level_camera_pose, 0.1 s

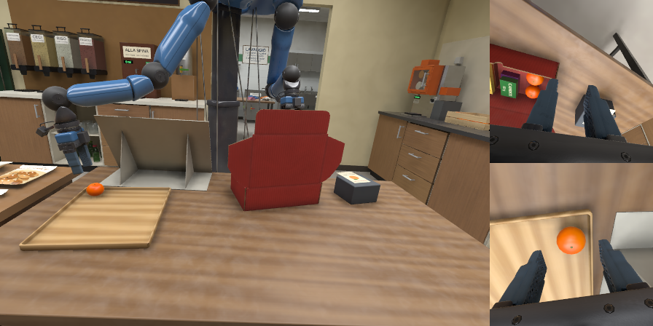R -531 312 802, 18 98 3, -18 0 98, 67. L 226 186 1121, 11 97 -24, 92 0 40, 34. Base. Camera 424, 2 32 95, 100 -6 0
R367578450518598503482500598067 L557546530511597476592500540034 B500500500

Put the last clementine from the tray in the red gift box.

R370584451 L556546530
